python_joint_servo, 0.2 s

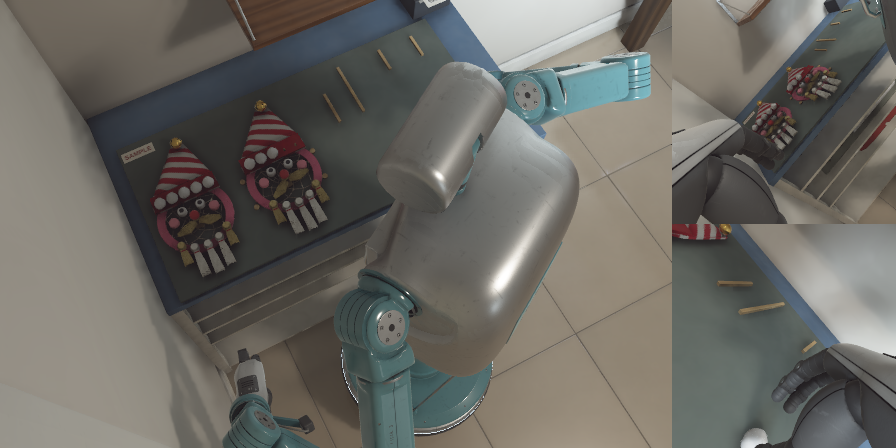R joints -62 52 22 130 10 -40 58, 241 -424 68, 0 1 -100, 96 -26 0, 42, tips 15 18 124, 24 76 126, 6 75 125. L joints -41 34 78 140 102 -98 -37, 179 409 281, 0 0 -100, -77 64 0, 96, tips 15 12 123, 21 -106 124, 4 -106 125. Torso joints 368. Base. Camera -78 497 1553, 23 -32 -92, -84 -55 -2
right.servo_j([-1.077, 0.914, 0.381, 2.277, 0.175, -0.704, 1.019])
right.gripper.move(0.042)
right.move_thumb(0.015, 0.018, 0.124)
right.move_index(0.024, 0.076, 0.126)
right.move_middle(0.006, 0.075, 0.125)
left.servo_j([-0.711, 0.585, 1.353, 2.437, 1.775, -1.715, -0.645])
left.gripper.move(0.096)
left.move_thumb(0.015, 0.012, 0.123)
left.move_index(0.021, -0.106, 0.124)
left.move_middle(0.004, -0.106, 0.125)
torso.move(0.368)
base.move(0.000, 0.000, 0.000)

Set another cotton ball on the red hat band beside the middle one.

right.servo_j([-1.060, 0.865, 0.371, 2.242, 0.184, -0.673, 0.956])
